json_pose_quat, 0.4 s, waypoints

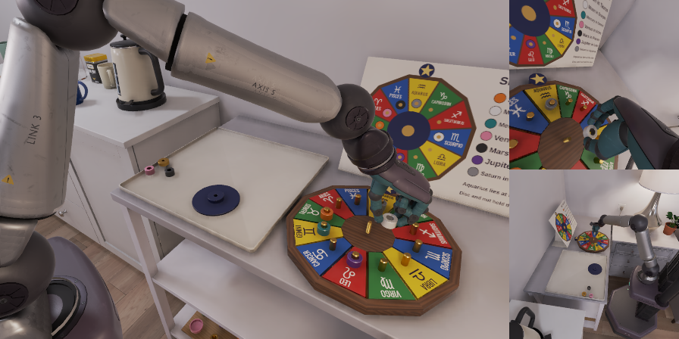R 581 -290 90, -1 0 -100, 70 -71 -1, 20, tips 16 28 125, 23 63 125, 6 62 125, -10 42 59, -21 41 53. Base. Camera 133 -420 462, 56 62 -55, 73 -69 -3
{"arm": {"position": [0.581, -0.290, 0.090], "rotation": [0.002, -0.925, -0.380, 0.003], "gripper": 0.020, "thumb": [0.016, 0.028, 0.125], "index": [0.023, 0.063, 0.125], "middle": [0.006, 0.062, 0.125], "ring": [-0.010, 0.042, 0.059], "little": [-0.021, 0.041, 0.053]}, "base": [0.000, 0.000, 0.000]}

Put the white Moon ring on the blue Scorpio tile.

{"arm": {"position": [0.604, -0.342, 0.072], "rotation": [0.001, -0.925, -0.380, -0.001], "gripper": 0.005, "thumb": [0.015, 0.034, 0.123], "index": [0.023, 0.061, 0.125], "middle": [0.006, 0.058, 0.124], "ring": [-0.010, 0.041, 0.060]}}
